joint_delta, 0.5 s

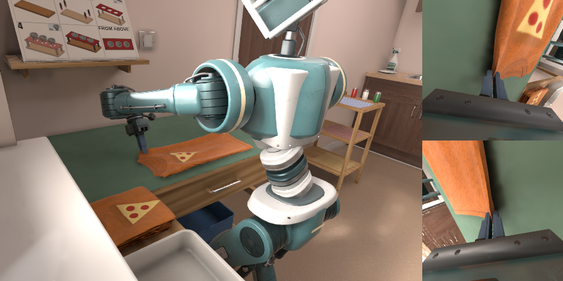R joints 77 22 -93 51 99 -104 -64, 495 -204 32, -50 -2 -86, 86 5 -50, 4. L joints 76 32 -91 64 100 -102 -55, 466 233 31, -50 -2 -87, -86 -4 50, 5. Torso joints 354. Base. Camera -465 638 516, 72 -57 -39, -60 -80 7

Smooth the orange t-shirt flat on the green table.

R499500502498500503497520 L501498500495499498496518 B500500500
